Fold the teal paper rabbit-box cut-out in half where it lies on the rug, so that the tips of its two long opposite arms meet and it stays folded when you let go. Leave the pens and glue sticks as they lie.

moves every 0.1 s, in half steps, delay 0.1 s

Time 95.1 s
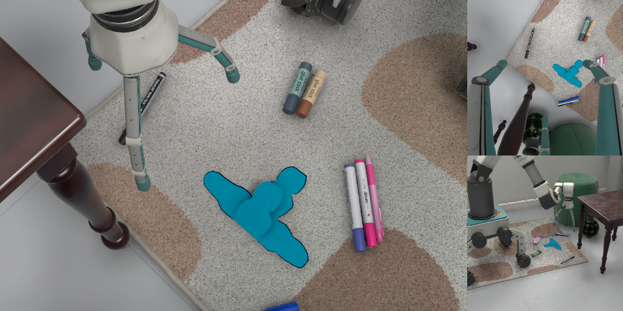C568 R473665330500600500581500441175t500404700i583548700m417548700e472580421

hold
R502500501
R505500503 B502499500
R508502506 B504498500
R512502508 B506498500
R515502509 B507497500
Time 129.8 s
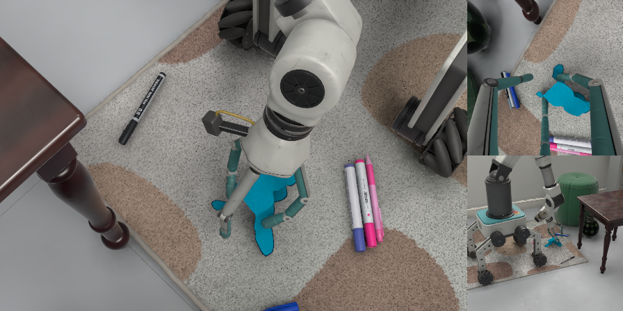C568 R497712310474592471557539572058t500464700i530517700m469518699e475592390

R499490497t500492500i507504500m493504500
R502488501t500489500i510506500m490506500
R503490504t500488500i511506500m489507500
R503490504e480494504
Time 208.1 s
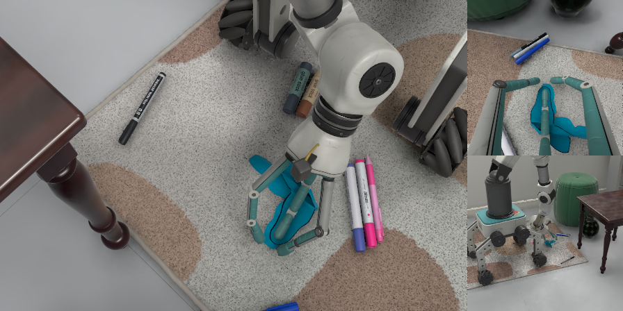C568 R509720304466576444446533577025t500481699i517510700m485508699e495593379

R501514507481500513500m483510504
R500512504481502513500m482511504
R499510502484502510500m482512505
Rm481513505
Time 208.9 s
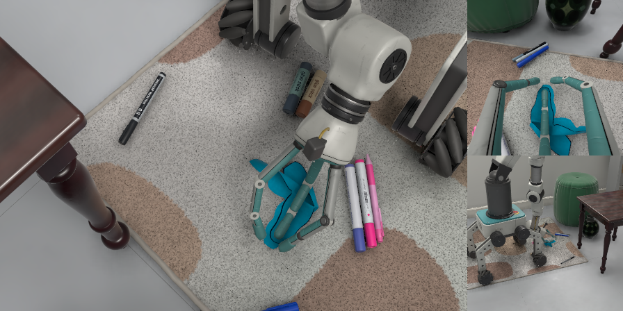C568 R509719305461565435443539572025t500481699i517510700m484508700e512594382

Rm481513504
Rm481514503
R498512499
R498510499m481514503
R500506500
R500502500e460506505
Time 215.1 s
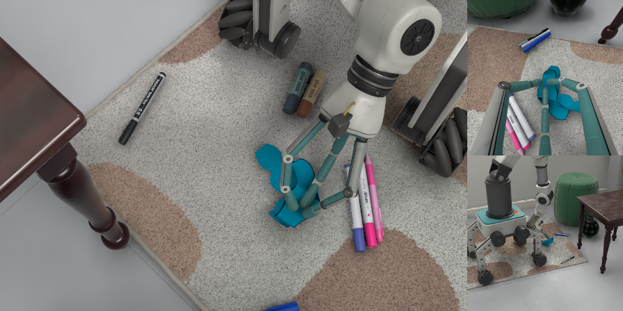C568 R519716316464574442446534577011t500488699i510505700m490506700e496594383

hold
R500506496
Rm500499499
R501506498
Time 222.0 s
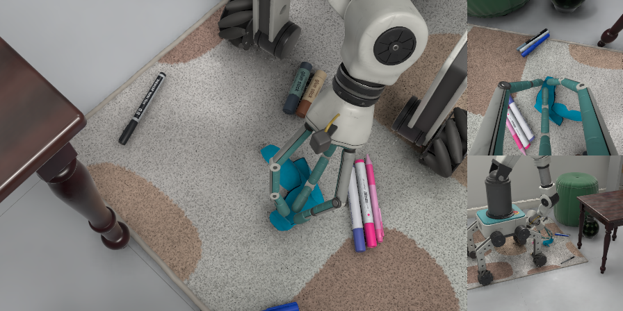C568 R516711312469581451448529580011t500488699i510505700m489506700e484594388

Re467482447
Re470480442
Re472476438
R500502509502502501500e476480451
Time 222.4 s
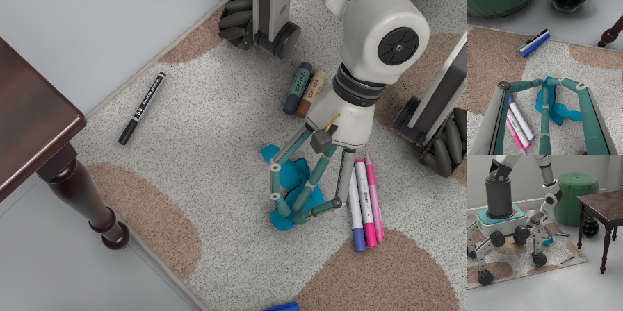C568 R516711312469581450448530580011t500488699i510505700m490506700e481592381

R502500525502506501500e478488476
R501502540502508501500e481496502
R503504550500510500500e485502517
R503508546500510500500e492504521
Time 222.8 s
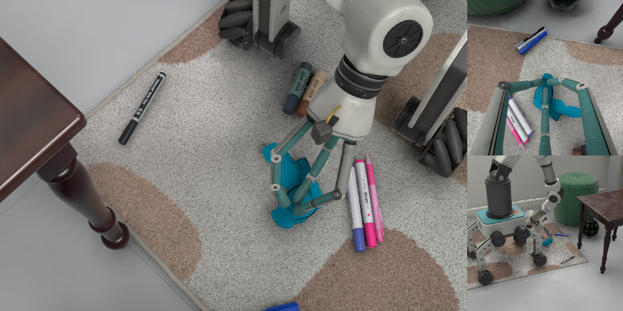C568 R516711316468581452450529582011t500488699i510505700m490506700e480590376

R503516537500510500500
R503520526500508500500
R503522512
R500522504496502503500
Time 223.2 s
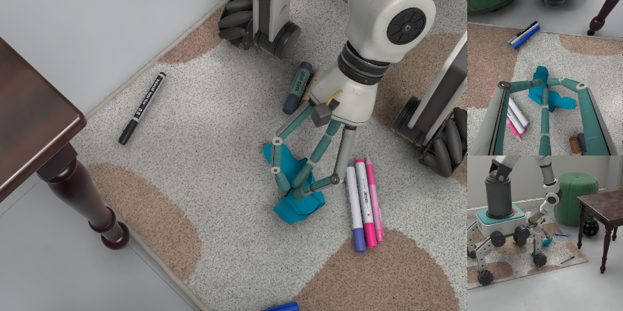C568 R516713322466581453454529584011t500488699i510505700m490506700e481592379

R498522499496500505500e513500495
R495520496492500507500e517500492
R494518493490500507500
R493518492489500508500
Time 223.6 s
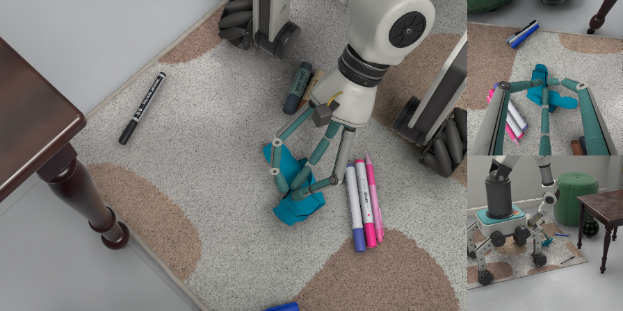C568 R515715322464579451454531583011t500488699i510505700m490506700e485592379

R493516492489500508500
R495516491489500510500e530506516
R494516493489500508500e532508522
R498514495490500507500
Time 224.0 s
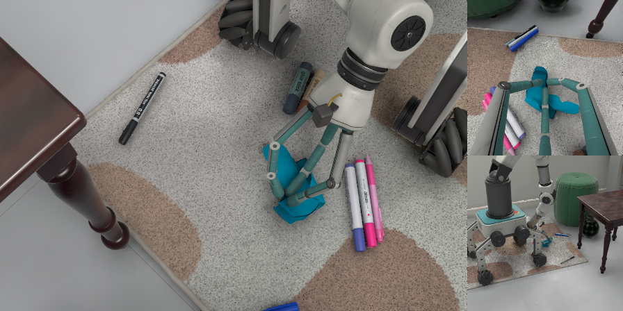C568 R514717320460574446452533581011t500488699i510505700m490506700e491594380

hold
hold
R500506500
hold
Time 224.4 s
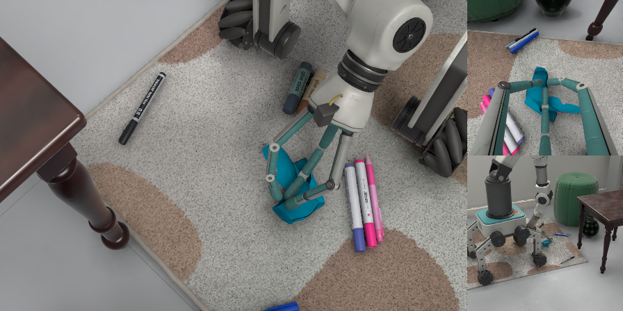C568 R513718319459572444452535580011t500488699i510505700m490506700e496594382

hold
R501510498499500502500
R499514497e503502508
R500518496496500503500e513504510
R497520496e516504512
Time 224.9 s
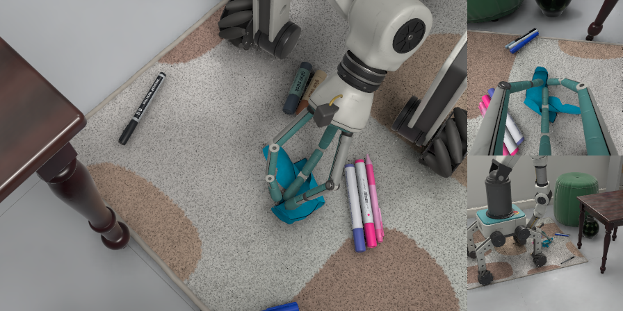C568 R513718319458571444452535580011t500488699i510505700m490506700e498595383

R496520494496500503500e522502510
R495520496496500503500e524500509
R493518490496500505500e527500508
R493516490494500504500e526500506
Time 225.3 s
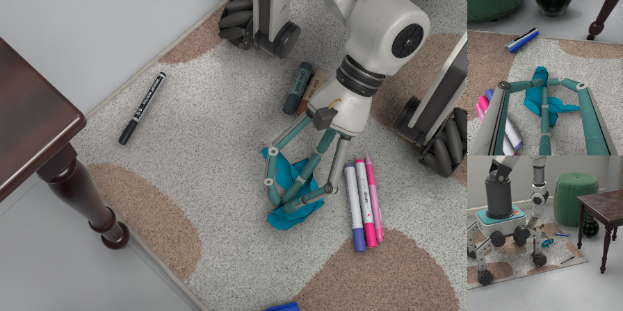C568 R513720318458570442451536580010t500488699i510505700m490505699e504595385

R489514486493500506500e527500504
R488512483493500506500m497502501e528498502
R486512482m495502501e527498499
R486512482496500505500m494503502e525496498
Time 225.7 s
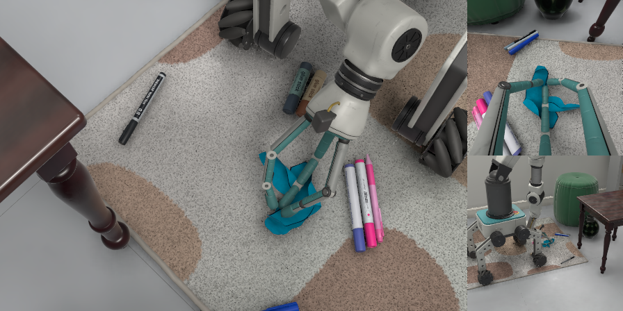C568 R512721317456568441451537579008t500488699i510505700m494504698e511595386

R489514486m493504502e525496498
R490514489m492504503e525496498
Rm491505503e518498500
Rm489506504e510498498
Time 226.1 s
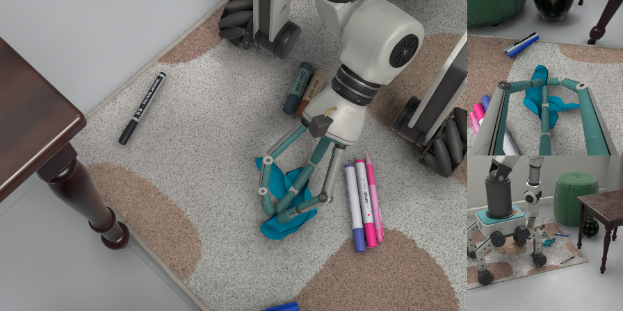C568 R510721315456567440450537578007t500488699i510505700m495503698e516594386

Rm488507504e503500499
Rm486507505e498500499
Rm485508505e498502499
R493512497m483508505e498502499
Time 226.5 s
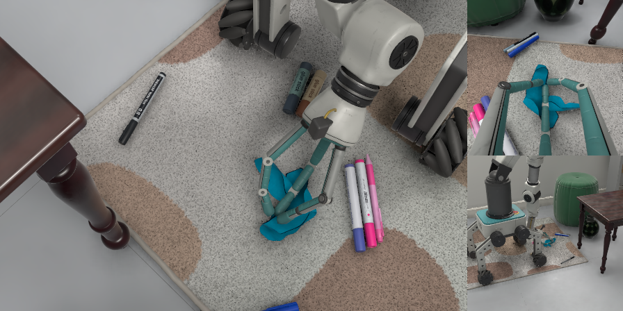C568 R511722315456567440450537578006t500488699i510505700m496503698e517594386

Rm482508505e498500499
Rm481509505e498500499
Rm479510505e498500499
Rm478511505
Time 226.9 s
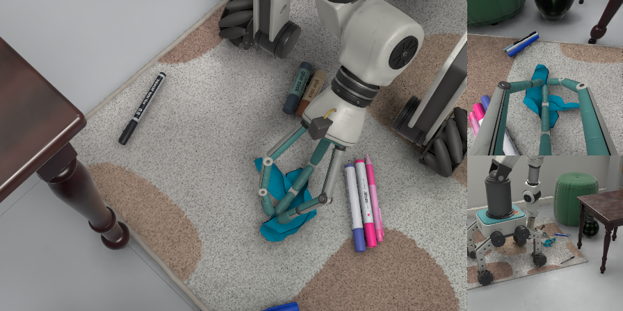C568 R511722315456567440450537578006t500488699i510505700m496503698e517594386

Rm477511505
Rm475511506
R493510497m474512506
R494508499m472512506
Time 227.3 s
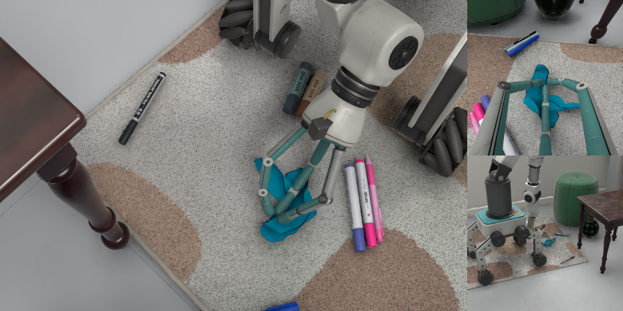C568 R511722315456568441450537578006t500488699i510505700m496503698e516594386

R493500497496500503500m471513506
R493494497499500502500m470513506
R495490497500500500500m471514506
R497488496504500497500m473514505e410504500
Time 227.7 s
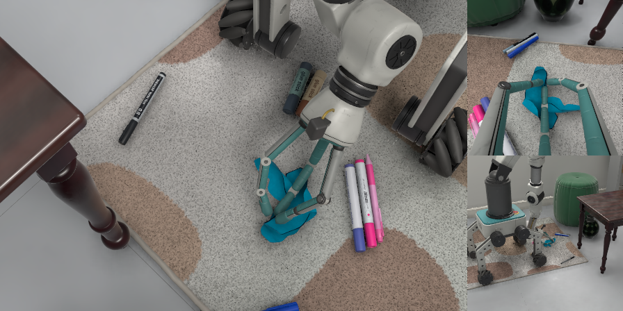C568 R510721315456568441450537579010t500488699i510505700m490504699e511595386

R499484497507500494500
R498480499511500492500m481511504
R500474500514500489500m486509503
R501468498518500486500m492506502
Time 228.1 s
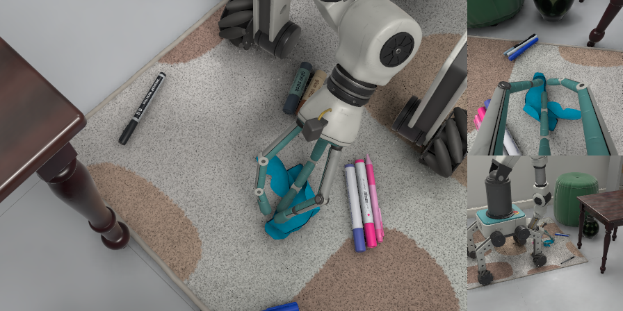C568 R509718314458571444452535580021t500488699i510505700m475512703e499595386

R502464496520500485500m499502500
R509460500524500482500m511495498
R515460505526500481500m517491496
R524466511525500481500m516492496
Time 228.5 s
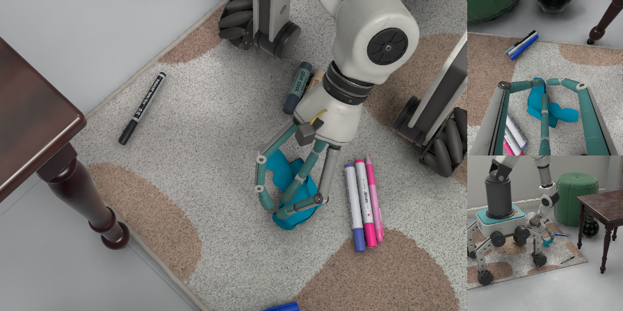C568 R510712315465581453455529584021t500488699i510505700m477513703e484594387

R527476513521500483500
R524488511515500487500m504498499
hold
R505500503
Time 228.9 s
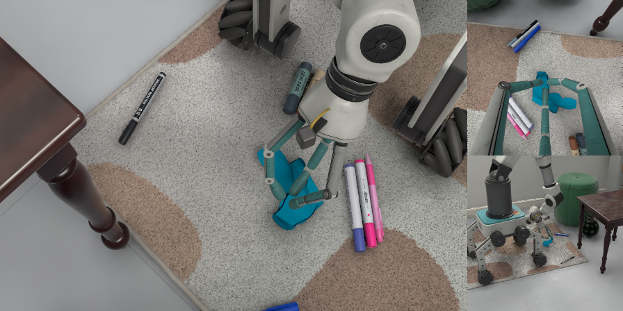C568 R514709317472588462457524587011t500488699i510505700m489506699e477592388

R504502502502500501500
hold
hold
hold
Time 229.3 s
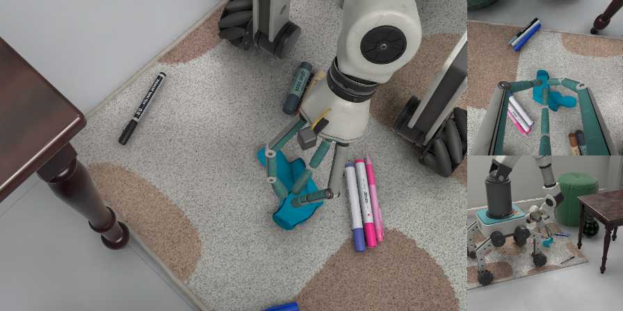C568 R515709318473589463457523587011t500488699i510505700m489506699e477592388

Re479490479
Re469484457
Re464476439
Re466474431
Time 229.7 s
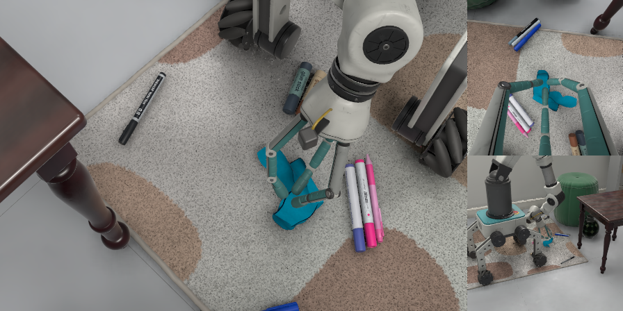C568 R515709318473589463457523587011t500488699i510505700m489506699e476592385

Re470470428
R499504502e473470430
R493506519499500502500e477476456
R488510539496500503500
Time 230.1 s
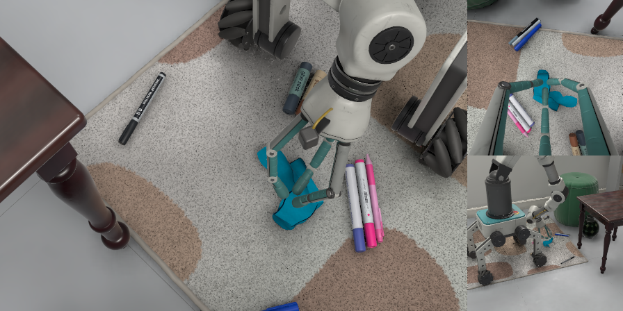C568 R515709318473589463457523587011t500488699i510505700m489506699e473588374

R487516551496500505500
R488522554493500506500
R491528542493500506500
R495528529492500507500
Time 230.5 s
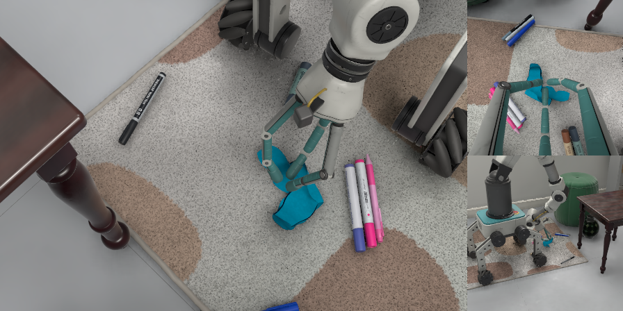C568 R513711325471587460456525586011t500488699i510505700m489506699e472588375

R499528517492500507500
R501524507492500507500
R501522503491500505500
R497520496491500505500
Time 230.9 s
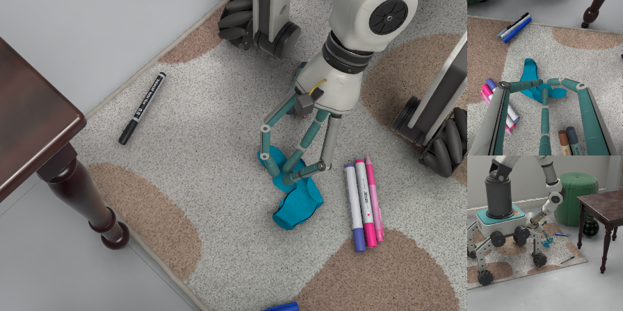C568 R512714328468584457455527585011t500488699i510505700m489506699e476590378

R495520496490500507500
R494518493490500507500e519504493
R495518491489500508500e521504497
R495518491489500508500e522506504
